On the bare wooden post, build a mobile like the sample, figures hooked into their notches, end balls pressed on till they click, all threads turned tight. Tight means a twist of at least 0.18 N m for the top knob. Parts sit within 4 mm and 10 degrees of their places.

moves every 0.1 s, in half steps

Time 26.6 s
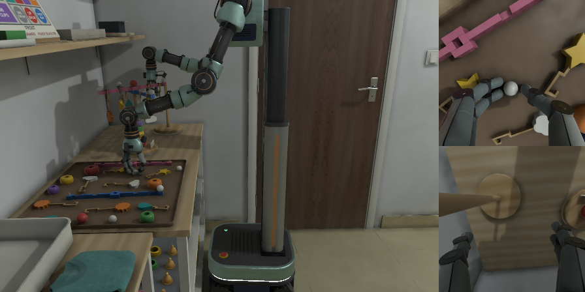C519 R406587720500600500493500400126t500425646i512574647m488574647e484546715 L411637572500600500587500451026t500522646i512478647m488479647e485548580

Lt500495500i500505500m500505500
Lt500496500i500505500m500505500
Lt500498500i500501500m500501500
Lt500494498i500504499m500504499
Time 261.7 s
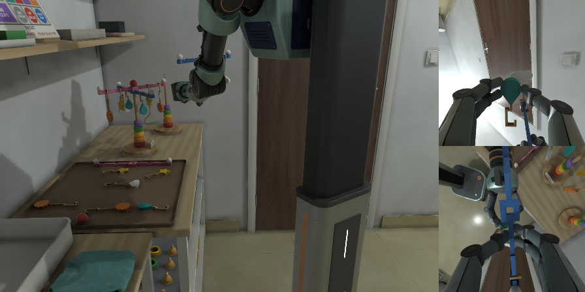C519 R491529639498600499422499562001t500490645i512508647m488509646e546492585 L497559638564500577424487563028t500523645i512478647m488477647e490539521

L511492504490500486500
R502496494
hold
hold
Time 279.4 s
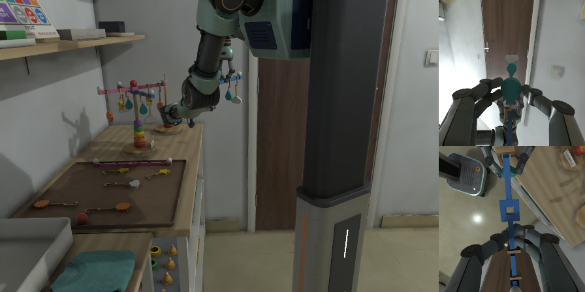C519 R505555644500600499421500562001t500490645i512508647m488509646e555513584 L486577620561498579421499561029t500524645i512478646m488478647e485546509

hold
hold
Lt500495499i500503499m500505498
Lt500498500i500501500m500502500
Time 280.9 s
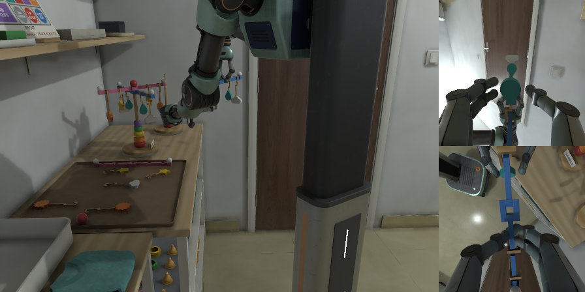C519 R504555644500600499421500562001t500490645i512508647m488509646e555513584 L486577620561498579421499561045t500531645i512470646m488469647e485546509

L496496492t500509500i500492500m500492500
L493498485t500511500i500489500m500490500
L484500473501500503500i500491500
L477500464504502508500
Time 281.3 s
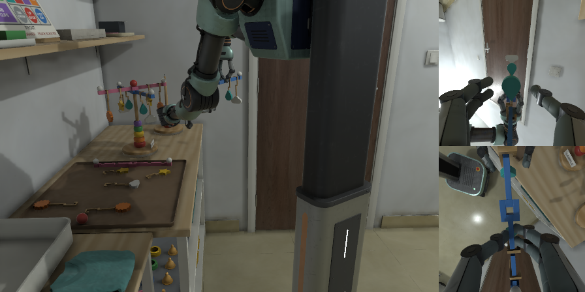C519 R505555644500600499421500562001t500490645i512508647m488509646e555513584 L483577616562499579421497561064t500541645i512460646m488461647e484547507

L473504461510508525500
L474512459520514545500
L475518462529520563500
L472524460534526573500
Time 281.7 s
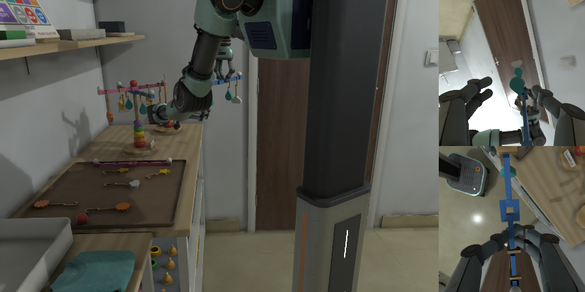C519 R504555644500600499421500562001t500490645i512508647m488509646e555513584 L477581608569511572437460566065t500542645i512460646m488460647e479547503

L470528458535532576500
L467530455538536579500
L463532453539538577500
L462534451538540573500
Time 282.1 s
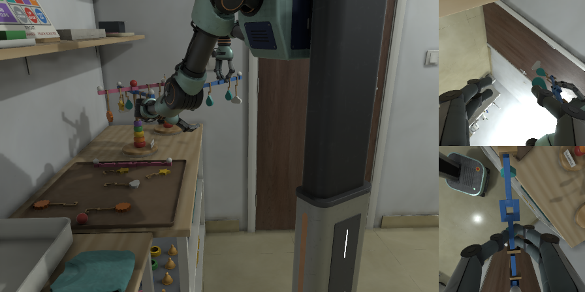C519 R504555644500600499421500562001t500490645i512508647m488509646e555513584 L469589598573534559489420559065t500542645i512460646m488460647e473545502

L460534450537544570500
L455536448537548570500
L453536447538552568500
L452538445536556568500
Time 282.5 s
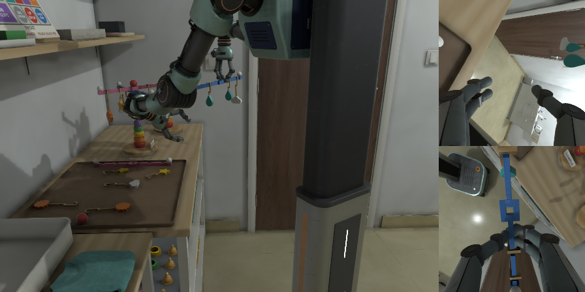C519 R504555644500600499421500562001t500490645i512508647m488509646e555513584 L459598587569557545549418529065t500542645i512460646m488460647e468543501

L452538445533558564500
L448540444531560562500
L446538443529566561500
L446538443526568558500
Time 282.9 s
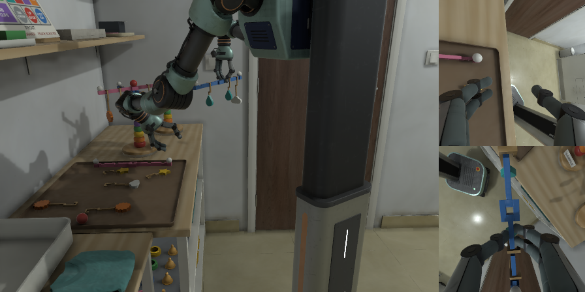C519 R504555644500600499421500562001t500490645i512508647m488509646e555513584 L447607575555577531583448481065t500542645i512460646m488460647e465543497

L445536445523570555500
L445536445519574553500
L444536442516576552500
L444534442513576549500
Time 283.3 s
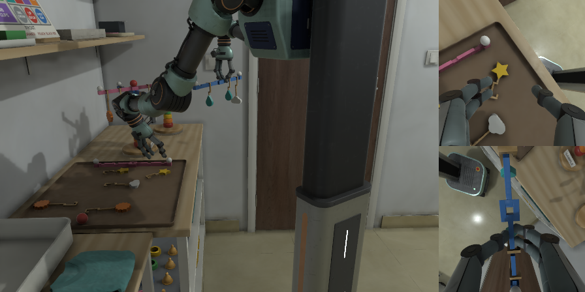C519 R504555644500600499421500562001t500490645i512508647m488509646e555513584 L434616562535592517572485433065t500542645i512460646m488460647e464544494

L445532445509578548500
L443532444505582546500
L446526447500580542500
L451522451495574539500
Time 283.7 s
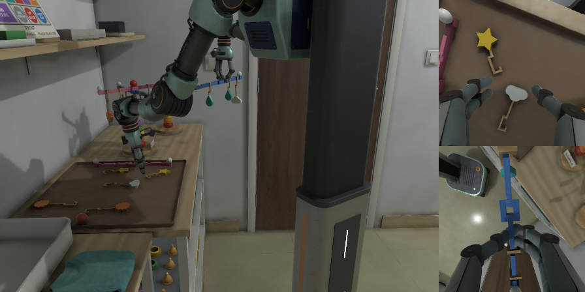C519 R504555644500600499421500562001t500490645i512508647m488509646e555513584 L421623551511599506524503403065t500542645i512460646m488460647e465546489

L464514464495556528500
L480506478496536518500
L491502488497518509500
hold
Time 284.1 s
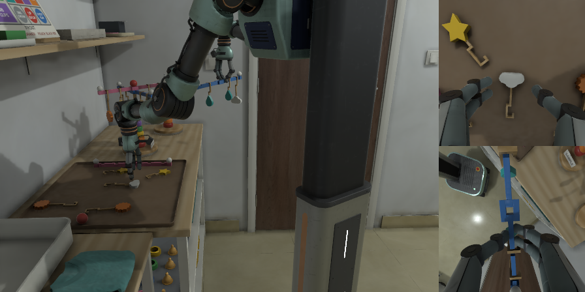C519 R504555644500600499421500562001t500490645i512508647m488509646e555513584 L416625546500600501501501400065t500542645i512460646m488460647e467547486

hold
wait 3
L504496499
hold
hold
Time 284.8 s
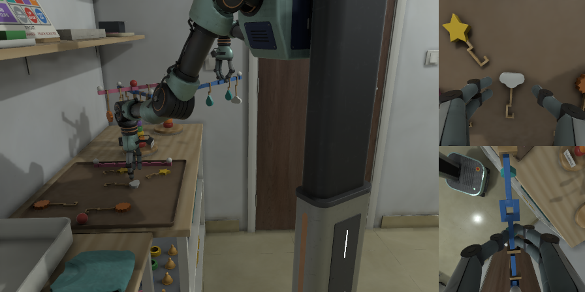C519 R504555644500600499421500562001t500490645i512508647m488509646e555513584 L417625546500600501501501400065t500542645i512460646m488460647e467547486

hold
L503502499502500501500
L503508499
L503518499
L502526501
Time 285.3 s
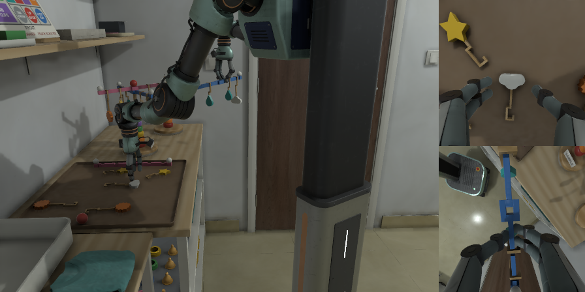C519 R504555644500600499421500562001t500490645i512508647m488509646e555513584 L417627546500600502501502400065t500542645i512460646m488460647e467547487

L502532501
L503530499
L503526499502500501500
L503522499
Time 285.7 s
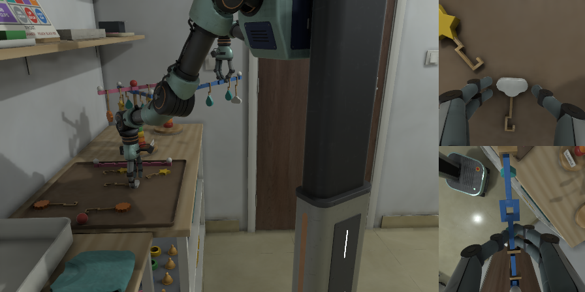C519 R504555644500600499421500562001t500490645i512508647m488509646e555513584 L416634547500600502501502400065t500542645i512460646m488460647e467546490

L503514499
L503506499
hold
hold
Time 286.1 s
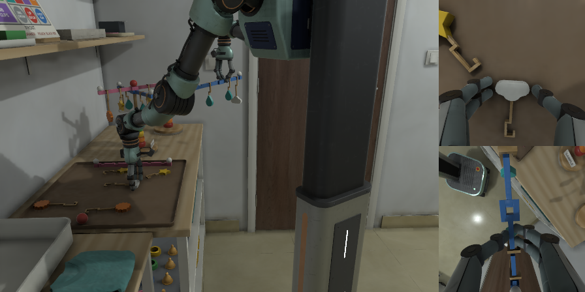C519 R504555644500600499421500562001t500490645i512508647m488509646e555513584 L417637547500600502501502400066t500542645i512460646m488460647e467546491

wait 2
Lt500491500i500508500m500508499
Lt500488500i500512500m500512500
L503500499t500488500i500512500m500512500
Lt500496500i500502500m500502500
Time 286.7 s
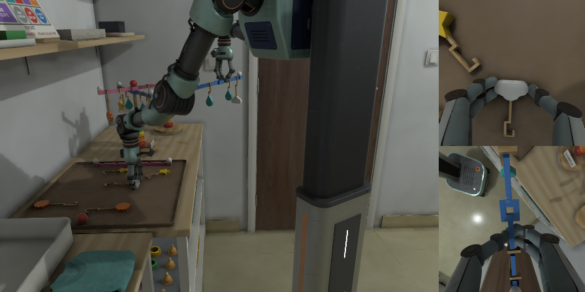C519 R504555644500600499421500562001t500490645i512508647m488509646e555513584 L417637547500600502501502400050t500535646i512468647m488468647e467546491

Lm500501499
Lt500493499i500502499m500503499
L503498499i500504499m500505499
L503492499t500491498i500506499m500506499
R504496499 L503478499i500506499m500507499
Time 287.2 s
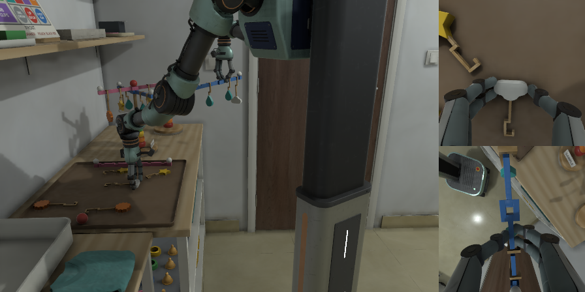C519 R504555644500600499421500562001t500490645i512508647m488509646e555513584 L417636547500600502501502400050t500534645i512468646m488467646e467546491

R504494499 L501460498500500500500
R504490499500498500500 L506444502501494498500
R506486502500496500500 L513434507502486494500
R504482506500494500500 L528432518505470487500
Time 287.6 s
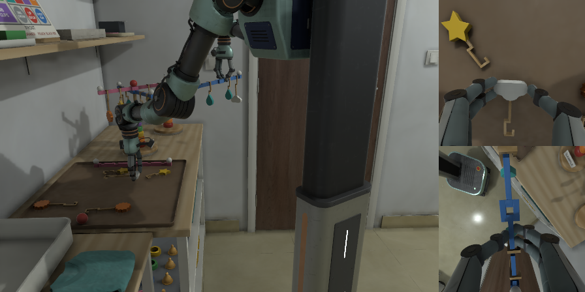C519 R505554645500600499420500561001t500490645i512508647m488509646e555512585 L417626547501600503506503400049t500534645i512468646m488467646e467547487

R504478508499492502500 L546442531506448477500
R505476510499490502500 L561454543504432470500
R507474511498490499500 L569458550502422463500
R507472511498490499500 L573458551500418458500
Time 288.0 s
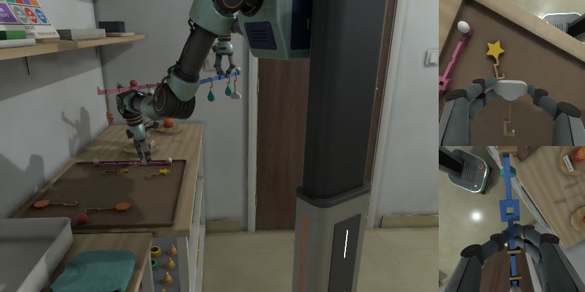C519 R505549647500600498417501555001t500490645i512508647m488509646e555507588 L429615556519598511550500414049t500534645i512468646m488467646e467547487

R506472508499490502500 L572462549495420454500
R504476506499492502500 L570464548491424452500
R505480504500494500500 L569462550489424452500
R506484502500496500500 L568462549486424450500
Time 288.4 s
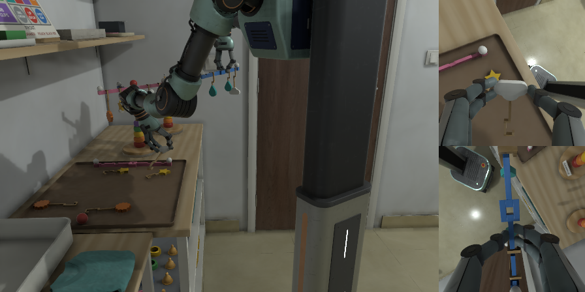C519 R505545649500600498413501550001t500490645i512508647m488509646e555503590 L445608567541588524585473455049t500534645i512468646m488467646e469547490

R506490500500496500500 L569464550483426445500
R504492499 L568464549480430442500
L564466546478434441500
L564466546475436438500
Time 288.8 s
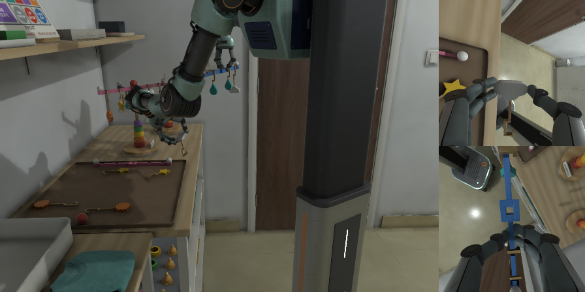C519 R505543650500600498412501548001t500490645i512508647m488509646e555502590 L459600579559571539576435506049t500534645i512468646m488467646e472548492

L561466545473440438500
L561464545471442433500
L557466543471446433500
L555468543469448430500
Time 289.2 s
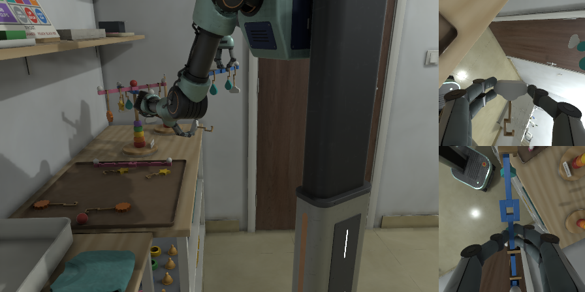C519 R505543650500600498413501548001t500490645i512508647m488509646e555502590 L472592589568550554527415545049t500534645i512468646m488467646e477550493

L552470539469452430500
L548470538468454427500
L543472534469458426500
L541474534470460424500
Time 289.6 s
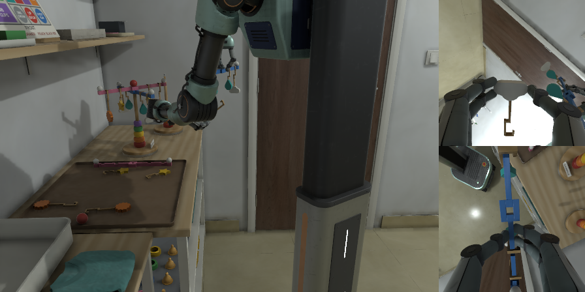C519 R505543650500600498413501548001t500490645i512508647m488509646e555502590 L481586598568526568465430562049t500534645i512468646m488467646e484552493

L536478530470460422500
L531478526472464422500
L529482521474466423500
L520488515479474438500
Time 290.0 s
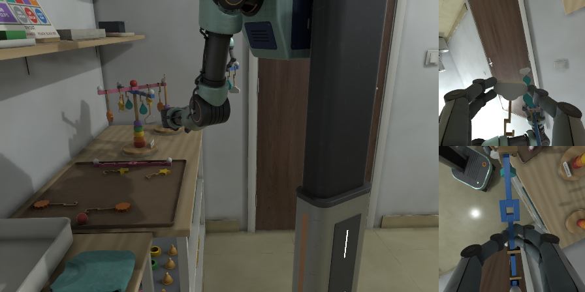C519 R505543650500600498413501548001t500490645i512508647m488509646e555502590 L488581605557506582421477556049t500534645i512468646m488467646e493555490

L514492509484482454500
L507494505492490476500
L504496499497496490500
hold
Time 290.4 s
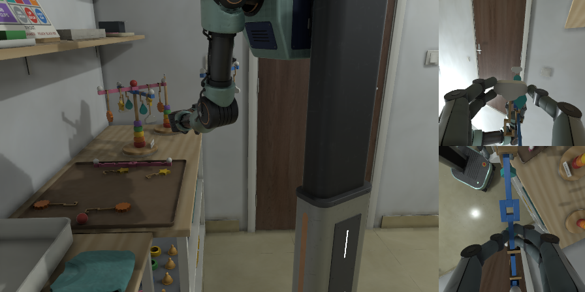C519 R505543650500600498413501548001t500490645i512508647m488509646e555502590 L489580607550500587413500550049t500534645i512468646m488467646e498555489

hold
R503496497 L501498498
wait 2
R503500497
R503504497 L501498498502500501500
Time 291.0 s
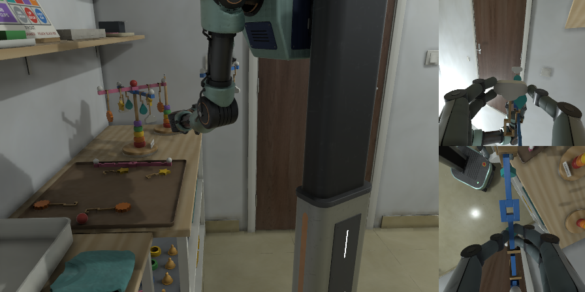C519 R505543650500600498413501548001t500490645i512508647m488509646e555502590 L489580607550500587413500550049t500534645i512468646m488467646e498555489

R503512497 L499498497503502503500
R501518496 L497498497503502503500
R501524496
R501526496500498500500
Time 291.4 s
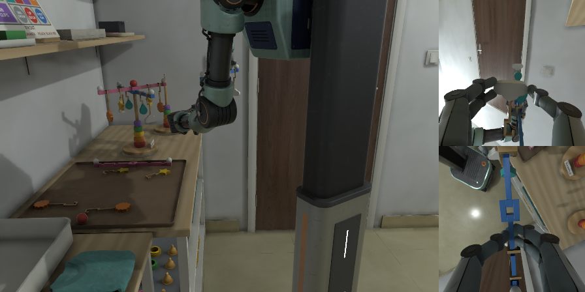C519 R505548650500600498413501549001t500490645i512508647m488509646e555503590 L489580606550499586414498550049t500534645i512468646m488467646e497555490

R504528495 L501498498
R504528495500500500500
R506524496 L500498500
R506516496 L498498499
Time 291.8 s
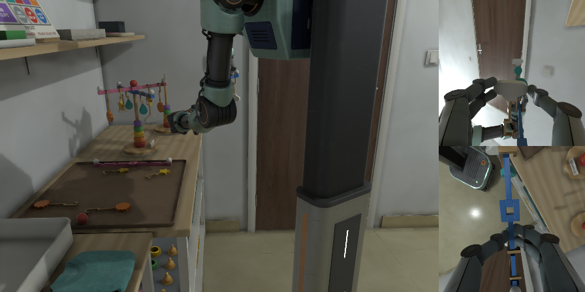C519 R506554650500600498412501548001t500490645i512508647m488509646e556505589 L489581607550499586414498550049t500534645i512468646m488467646e496555490

R508510494 L496498501
R509502493 L493498502
R510496491 L493496502
R510496491 L493496502
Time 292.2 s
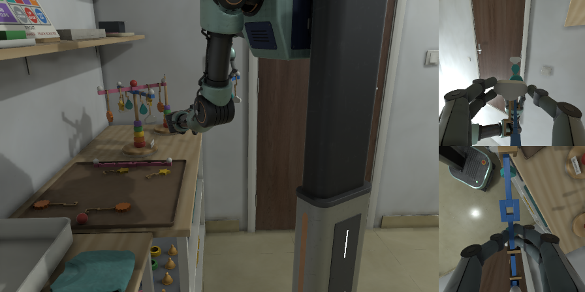C519 R507555649500600498412501548001t500490645i512508647m488509646e556508588 L487580607550499586414498550049t500534645i512468646m488467646e495555491

R509496493 L496498501
R508494494 L497502501
R506492496 L498504499
R503492497 L501504498
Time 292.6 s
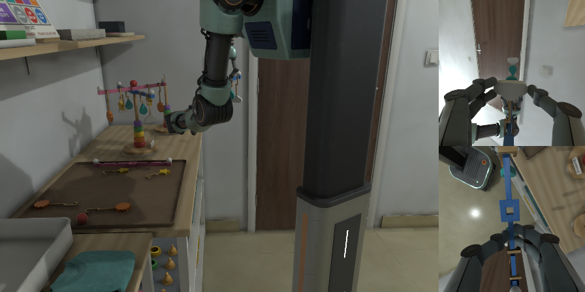C519 R508555648500600498412501548001t500490645i512508647m488509646e557510588 L486581608550499586414498550049t500534645i512468646m488467646e494554492

R503490497 L501504498
R503490497 L503504499
R503492497 L501502498
R503494497 L503500499
